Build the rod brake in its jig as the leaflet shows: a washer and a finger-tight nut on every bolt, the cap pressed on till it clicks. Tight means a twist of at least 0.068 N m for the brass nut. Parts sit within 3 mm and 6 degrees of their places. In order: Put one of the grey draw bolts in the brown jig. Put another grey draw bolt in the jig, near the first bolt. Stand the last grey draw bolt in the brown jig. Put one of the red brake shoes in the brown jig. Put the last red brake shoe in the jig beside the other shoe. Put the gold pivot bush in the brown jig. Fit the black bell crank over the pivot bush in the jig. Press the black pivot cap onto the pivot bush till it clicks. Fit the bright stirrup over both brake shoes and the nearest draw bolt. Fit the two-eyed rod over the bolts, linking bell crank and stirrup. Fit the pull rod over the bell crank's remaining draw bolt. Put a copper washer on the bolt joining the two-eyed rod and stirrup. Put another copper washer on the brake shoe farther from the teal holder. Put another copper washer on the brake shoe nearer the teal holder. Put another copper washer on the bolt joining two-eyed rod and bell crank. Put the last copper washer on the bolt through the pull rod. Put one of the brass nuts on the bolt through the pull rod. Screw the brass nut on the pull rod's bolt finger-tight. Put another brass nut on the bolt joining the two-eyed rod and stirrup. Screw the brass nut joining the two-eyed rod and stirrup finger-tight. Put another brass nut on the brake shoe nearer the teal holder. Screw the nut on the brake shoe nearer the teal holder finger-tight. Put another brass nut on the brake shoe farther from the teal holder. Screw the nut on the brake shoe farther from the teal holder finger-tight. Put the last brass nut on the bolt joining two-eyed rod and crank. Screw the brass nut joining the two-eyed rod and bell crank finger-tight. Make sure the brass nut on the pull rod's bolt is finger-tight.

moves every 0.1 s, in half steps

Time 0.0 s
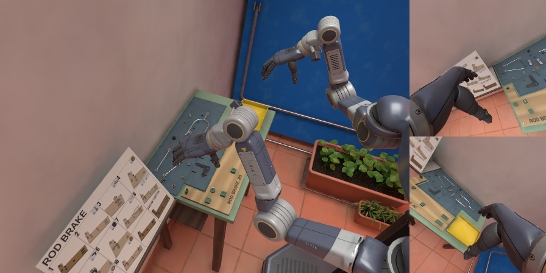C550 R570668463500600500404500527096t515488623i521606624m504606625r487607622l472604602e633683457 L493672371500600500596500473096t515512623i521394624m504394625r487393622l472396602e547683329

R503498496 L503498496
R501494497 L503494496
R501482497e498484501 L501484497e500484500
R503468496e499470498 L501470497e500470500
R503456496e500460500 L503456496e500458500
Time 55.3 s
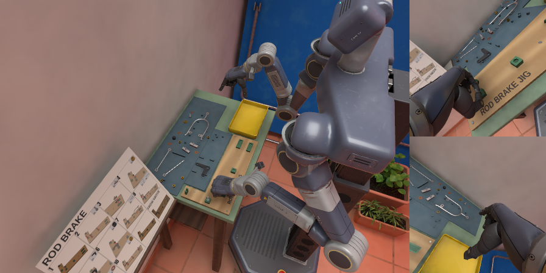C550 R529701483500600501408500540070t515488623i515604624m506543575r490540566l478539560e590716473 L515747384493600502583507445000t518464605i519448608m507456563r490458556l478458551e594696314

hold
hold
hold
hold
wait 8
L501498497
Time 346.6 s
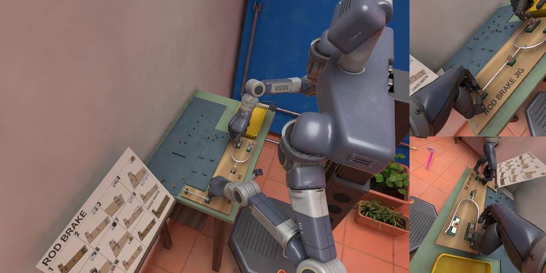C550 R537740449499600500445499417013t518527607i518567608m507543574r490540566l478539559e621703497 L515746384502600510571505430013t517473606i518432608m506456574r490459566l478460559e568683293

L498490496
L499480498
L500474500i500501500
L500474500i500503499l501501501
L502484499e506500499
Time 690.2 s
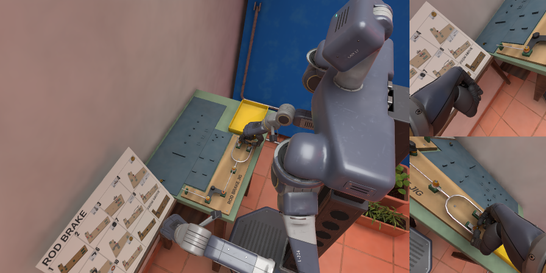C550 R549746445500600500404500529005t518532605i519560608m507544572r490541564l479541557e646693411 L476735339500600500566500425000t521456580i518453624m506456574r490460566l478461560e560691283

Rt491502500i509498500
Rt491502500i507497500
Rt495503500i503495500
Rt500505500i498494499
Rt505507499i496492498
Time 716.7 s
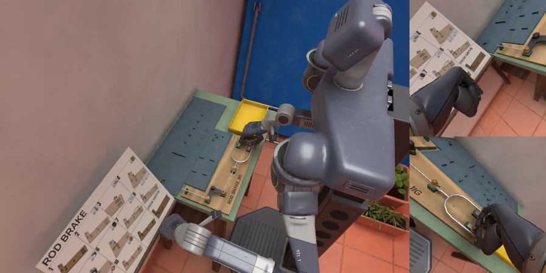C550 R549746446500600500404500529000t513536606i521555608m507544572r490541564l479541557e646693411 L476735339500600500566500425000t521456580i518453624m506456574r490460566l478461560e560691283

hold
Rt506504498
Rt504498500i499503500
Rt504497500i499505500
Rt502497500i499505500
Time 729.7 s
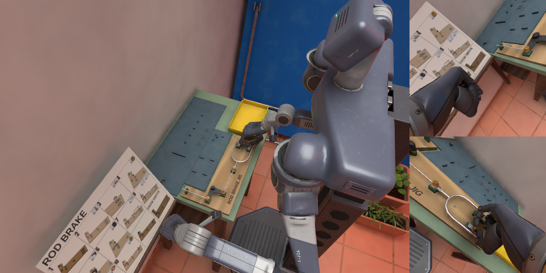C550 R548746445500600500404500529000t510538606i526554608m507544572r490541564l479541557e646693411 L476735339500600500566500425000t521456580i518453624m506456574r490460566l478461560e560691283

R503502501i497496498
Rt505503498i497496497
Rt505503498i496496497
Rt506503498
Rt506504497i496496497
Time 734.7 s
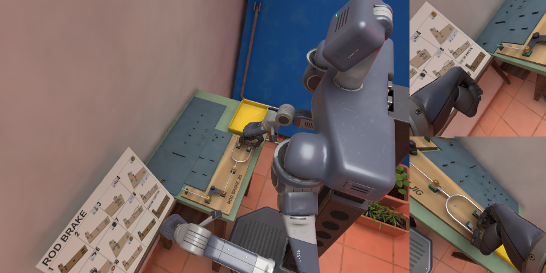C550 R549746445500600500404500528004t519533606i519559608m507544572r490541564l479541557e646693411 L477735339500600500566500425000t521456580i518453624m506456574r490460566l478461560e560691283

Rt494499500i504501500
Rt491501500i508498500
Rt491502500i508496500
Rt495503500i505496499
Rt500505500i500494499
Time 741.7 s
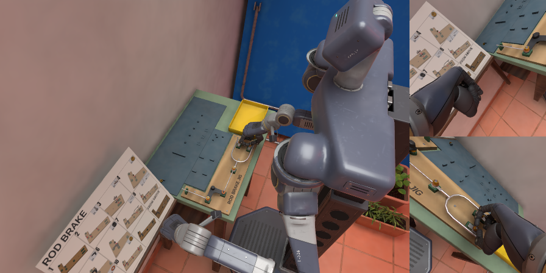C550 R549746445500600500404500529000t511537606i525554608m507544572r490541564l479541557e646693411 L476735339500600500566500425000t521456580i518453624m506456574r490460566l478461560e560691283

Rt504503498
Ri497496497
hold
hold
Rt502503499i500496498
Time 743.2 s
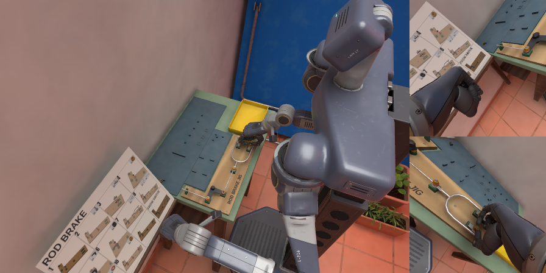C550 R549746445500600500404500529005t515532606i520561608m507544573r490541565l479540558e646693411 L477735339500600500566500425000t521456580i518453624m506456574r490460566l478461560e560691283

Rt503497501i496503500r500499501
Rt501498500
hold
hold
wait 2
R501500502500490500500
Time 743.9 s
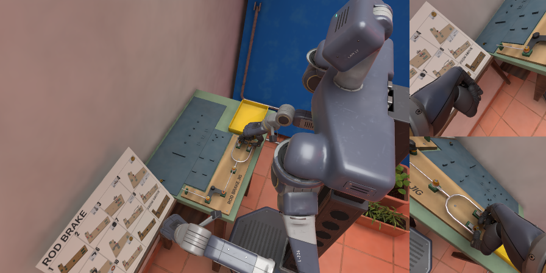C550 R549746445500600500404500528008t517530606i518564608m507543574r490540566l479539559e646693411 L476735339500600500566500425000t521456580i518453624m506456574r490460566l478461560e560691283

R500500500500478500500
R500500500500464500500
R503500501498454501500
R500500500498446501500
R500500500500444500500
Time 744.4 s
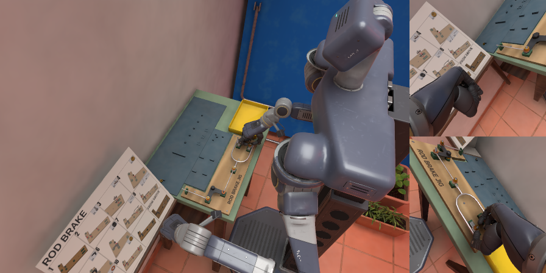C550 R548746445500600500401500487008t517530606i518564608m507543574r490540566l479539559e648697427 L477735339500600500566500425000t521456580i518453624m506456574r490460566l478461560e560691283

R500500500501442502500
R499500498501442502500
R499500498500444500500
R500500500500444500500
R500500500500442500500
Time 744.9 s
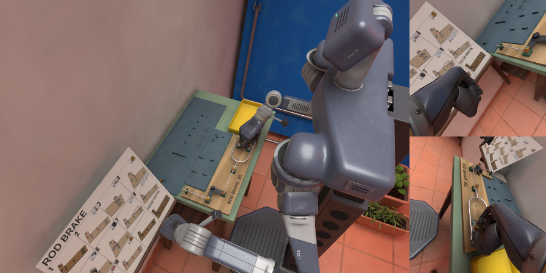C550 R548747445499600500422500437008t517530606i518564608m507543574r490540566l479539559e640704441 L476735339500600500566500425000t521456580i518453624m506456574r490460566l478461560e560691283

R499500498500442500500
R501500497500446500500
R502500499500450500500
R502500499499456498500
R499500498499464498500
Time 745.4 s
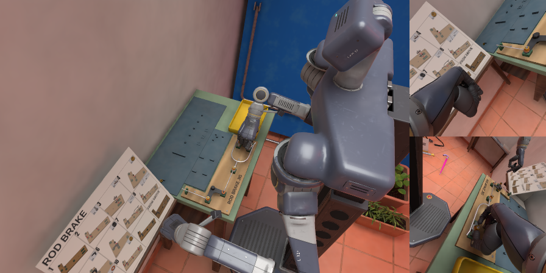C550 R548747444500600499460499408008t517530606i518564608m507543574r490540566l479539559e626712446 L476735339500600500566500425000t521456580i518453624m506456574r490460566l478461560e560691283

R500500500500476500500
R502500499500486500500t500504500i500496500
Rt500505500i500495500
R503500501500498500500
Ri500495500
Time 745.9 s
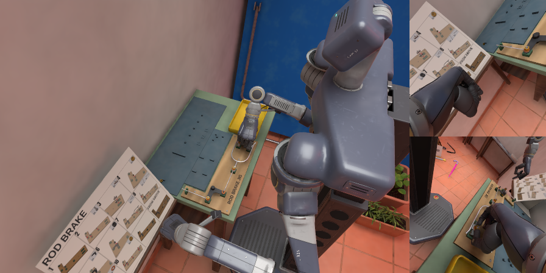C550 R548747444500600499469499405002t517535606i518559608m507543574r490540566l479539559e621714446 L476735339500600500566500425000t521456580i518453624m506456574r490460566l478461560e560691283

Ri500495500
Rt500496500i500495500
Rt500499500i500499499
Rt501502499i501498498m500500498r500501498l500500499
Rt501504498i501497497m500500497r500500497l501500497
Rm500500497
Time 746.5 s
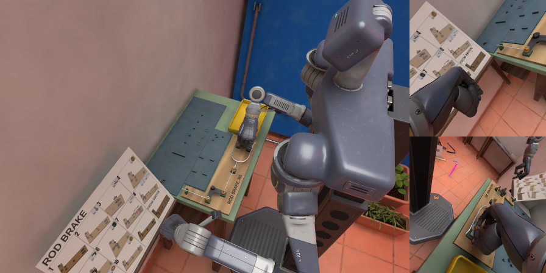C550 R548747444500600499469499405001t517534606i519557608m507543573r490540565l479539559e621714446 L476736339500600500566500425000t521456580i518453624m506456574r490460566l478461560e560691283

Rt500504498i500495498m500500497r500500497
Rt500503499m500500497r500500497l500500498
Ri501495498m500500497l500500498
R503500501500504500500t500505498i501494497m500500497r500500497l500500498
R501500502500518500500t501510495i502489494m500500497l500501498
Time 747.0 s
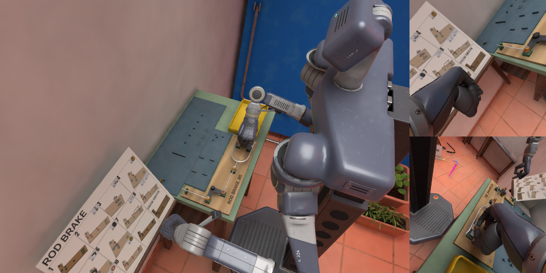C550 R548747444500600499469499405000t518535606i519556608m507543568r491540561l479539555e621714446 L476736339500600500566500425000t521456580i518453624m506456574r490460566l478461560e560691283

R502500504500534500500t502515492i503485491m500500497r500501498l500501498
R503500503501542502500r499501498l500501498
R503500503500544500500t502516492i503484490m500501498
R503500503500544500500r499501498l500501499
R503500503500542500500m500501498l500501499
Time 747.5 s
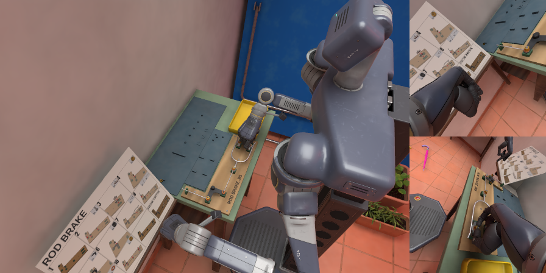C550 R548747444500600500439500421000t517536606i519556608m507544564r490541558l478541552e633709444 L476736339500600500566500425000t521456580i518453624m506456574r490460566l478461560e560691283

R503500501500542500500i503484489m500501499r500501499
R503502501500544500500
R503502501500544500500
R503502501500544500500r500501499
R503502501500542500500
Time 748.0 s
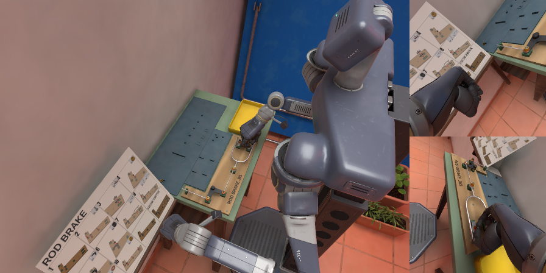C550 R548746445500600499410500456000t517536606i519556608m507545563r490542556l478542551e643702438 L477735339500600500566500425000t521456580i518453624m506456574r490460566l478461560e560691283

R503502501500542500500
R503502501500544500500
R503502501500544500500
R503502501500542500500
R503502501500542500500
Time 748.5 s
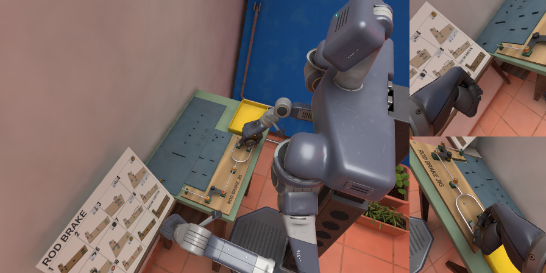C550 R548746445500600499400500495000t516536606i519556608m507545563r490543556l478542551e648697427 L477735339500600500566500425000t521456580i518453624m506456574r490460566l478461560e560691283

R503502501502544499500
R503502501502540499500
R503502501500524500500
hold
hold
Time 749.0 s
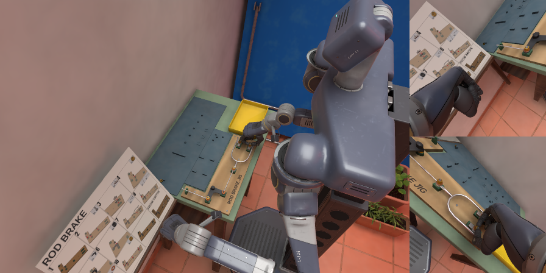C550 R549746445499600500403499522000t516536606i518556608m507545563r490543556l478542551e647693415 L477736339500600500566500425000t521456580i518453624m506456574r490460566l478461560e560691283

Rt503512494i503487492
Rt501504498i501495498
Rt500499500i500501500
Rt500498500i500502500
Rt500496501i499504500
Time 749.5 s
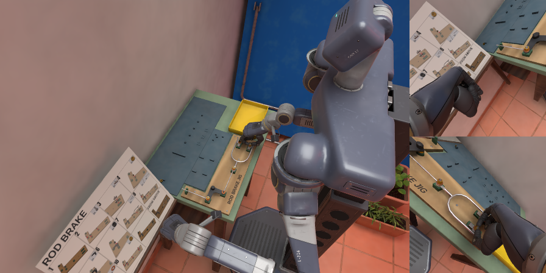C550 R549746445500600500403500522001t516535606i518557609m507545563r490543556l478542551e647693415 L477735339500600500566500425000t521456580i518453624m506456574r490460566l478461560e560691283

Rt500495501i499505500
Rt501495500i499507499m500499505r500500503l501498502
Rt501498499m500499506r500499504l501497503
Ri500502500m500500506r500498507l500498505
Rt501501500m500500506r500499504
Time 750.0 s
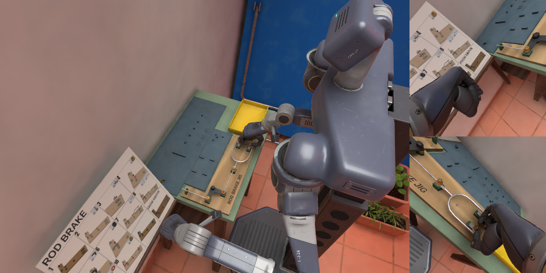C550 R549747445500600500403500522010t517529606i518564608m507544569r490541560l479539554e647693415 L476735339500600500566500425000t521456580i518453624m506456574r490460566l478461560e560691283

Ri500499500m500499505r500500504l500500503
Rr500500502
Rr500500502l501500502
Rm499500501r500500502
Rr500500502l500500502
Rr500499501
Rr500499501l500500501
hold
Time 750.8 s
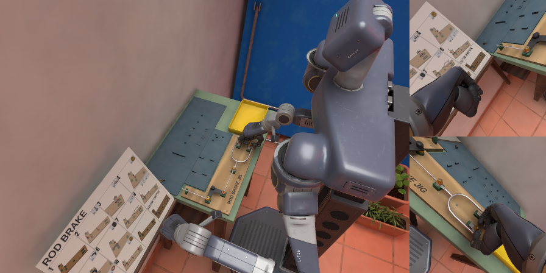C550 R549747445500600500403500522008t517530606i518564608m506543574r490540566l478539559e647693415 L476735339500600500566500425000t521456580i518453624m506456574r490460566l478461560e560691283

R500500500500492500500
R500500500500482500500
R503500501500468500500
R503500501500458500500
R500500500500450500500
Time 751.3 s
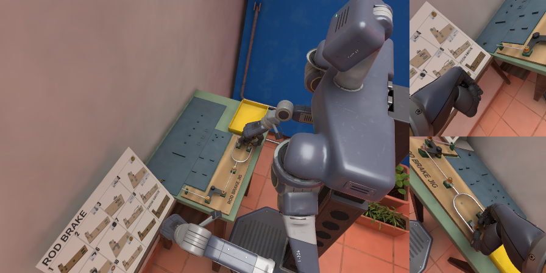C550 R549747445500600500400500500008t517530606i518564608m506543574r490540566l478539559e649696425 L477735339500600500566500425000t521456580i518453624m506456574r490460566l478461560e560691283

R498500501500446500500
R498500501500446500500
R500500500498448501500
R500500500498448501500
R499498498500446500500
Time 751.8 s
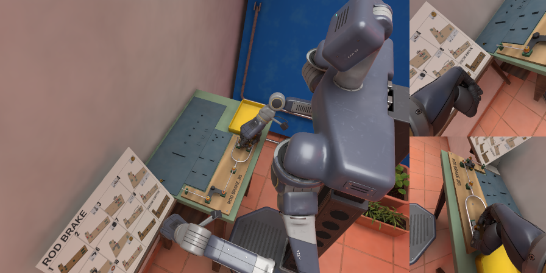C550 R548747445500600500413499451008t517530606i518564608m506543574r490540566l478539559e643702441 L476735339500600500566500425000t521456580i518453624m506456574r490460566l478461560e560691283

R499498498500450500500
R500500500500454500500
R500500500500462500500
R502500499500470500500
R502500499500480500500
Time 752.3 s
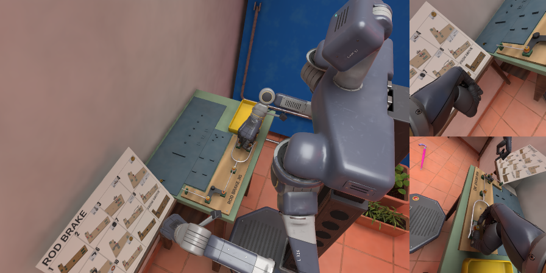C550 R548747444499600500439499421008t517530606i518564608m506543574r490540566l478539559e633708447 L476735339500600500566500425000t521456580i518453624m506456574r490460566l478461560e560691283

R502500499499488498500t500504500i500496500
R502500499499494498500t500505500i501495500
R501500502
Ri501495500
Rt500497500i500495500
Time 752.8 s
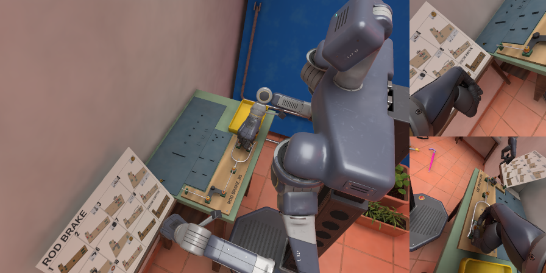C550 R548747444500600499444500417001t518535607i519559608m506543574r490540566l478539559e631710447 L476735339500600500566500425000t521456580i518453624m506456574r490460566l478461560e560691283

Ri500495500
Rt500499499i500499499
Rt500503499i500498498m500500499r500500498l500500499
Rt501505498i501497497m501500497r500500497l501500497
hold
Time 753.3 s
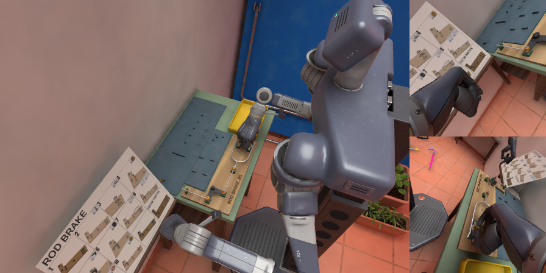C550 R548747444500600499444500417000t518534606i519556607m506543573r490540565l478539558e631710447 L476736339500600500566500425000t521456580i518453624m506456574r490460566l478461560e560691283

Rt501504499i501495498m500500497r500500497l501501497
R503500501500502500500t500505498i501494497m500500497r500500497l501501498
R503500501500516500500t501510495i502490494m500500497l500500498
R503500503500532500500t501515492i503486491m500500497r500500497l500500498
R503500503501538502500i503485491m500500497l500500498
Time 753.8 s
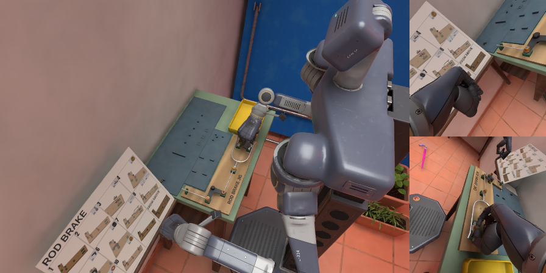C550 R548747445501600499434500425000t518536605i520556608m507543568r490540561l479540555e634708446 L476736339500600500566500425000t521456580i518453624m506456574r490460566l478461560e560691283

R504500500501540502500t502515492m500500497r500501497l500501498
R503500503500540500500i503484490m500500497l500501498
R503500503500540500500m500501498r500501498
R503502503502540499500m500501498r500501498l500501499
R503502503500540500500
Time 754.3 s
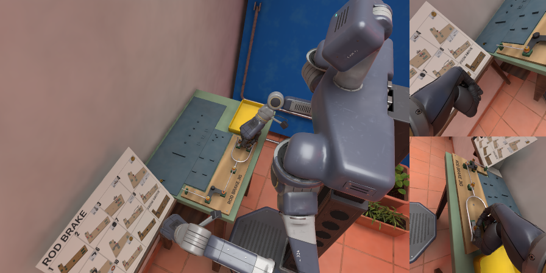C550 R548746445500600500411500454000t516536606i519556608m507544564r490541557l478541552e643702440 L476736339500600500566500425000t521456580i518453624m506456574r490460566l478461560e560691283

R503502503500540500500
R503502501500540500500m500501499r499501499l500501499
R503502501500540500500
R503502503500538500500
R503502501500522500500
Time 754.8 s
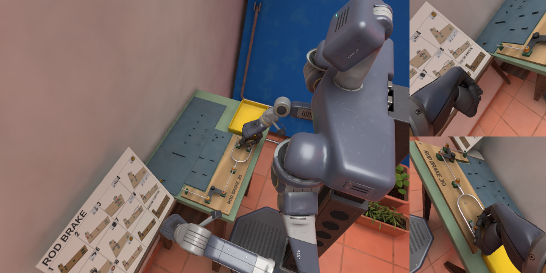C550 R548746445500600500401500490000t515535606i519556608m507545563r490542556l478542551e648697430 L477735339500600500566500425000t521456580i518453624m506456574r490460566l478461560e560691283

R503502501500508500500
hold
Rt506515491r500501500
Rt505512493i502488492
Rt502504498i501495498
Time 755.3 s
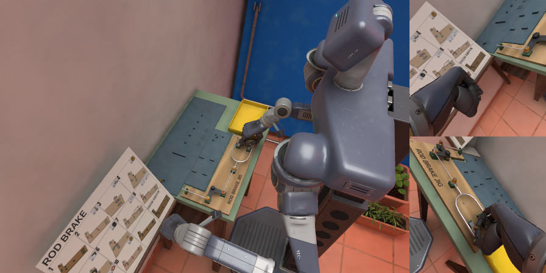C550 R548746445500600500400500493000t515535606i519556608m507545562r490543556l478542551e648697429 L476735339500600500566500425000t521456580i518453624m506456574r490460566l478461560e560691283

Rt500499500i501501500r500499500
Rt499498500i500502500
Rt499496500i500504500
Rt500495500i500504500
Rt501495501i499507500m500499505r500500503l500498503
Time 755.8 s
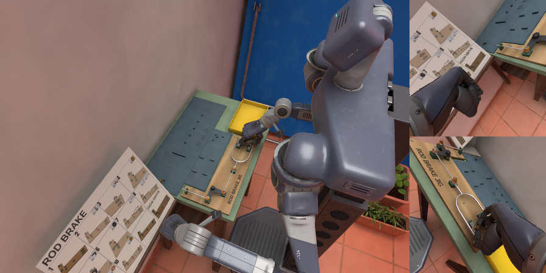C550 R548747445500600500400500493006t515532606i519560608m507545562r490542556l478542551e648697429 L476735339500600500566500425000t521456580i518453624m506456574r490460566l478461560e560691283

Rt502498501i499504500m500498507r500499504l501497505
Rm500499508r500499507l500499503
Rm500500506r500500504l501499505
Rt501501500m500500505r500500502
Rr500500502l501499504
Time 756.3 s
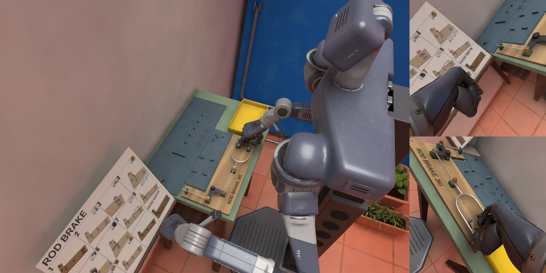C550 R548747445500600500400500493009t517530607i518564608m507544572r490541562l478540556e649697429 L476735339500600500566500425000t521456580i518453624m506456574r490460566l478461560e560691283

Rr500500502
Rr500500502
Rr500500502l500500501
R500498500
R500488500
R503478501
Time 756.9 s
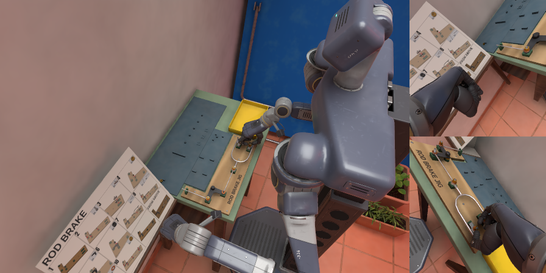C550 R548745445500600500400500493008t517531607i518564608m507543574r490541566l479539560e648697429 L476735339500600500566500425000t521456580i518453624m506456574r490460566l478461560e560691283

R503472501
R502472499
R501482502
hold
hold
hold
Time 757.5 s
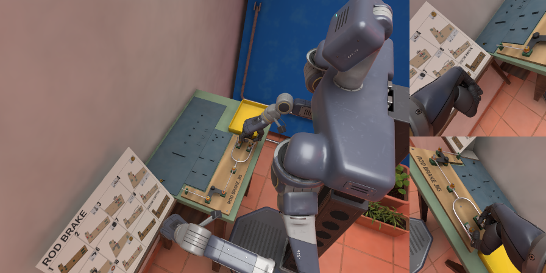C550 R548740445500600500400500493008t517531607i518564608m507543574r490541566l479539560e648697429 L476735339500600500566500425000t521456580i518453624m506456574r490460566l478461560e560691283

R500504500500492500500
R500508500500482500500
R500512500500468500500
R500516500500458500500
R498516501500454500500
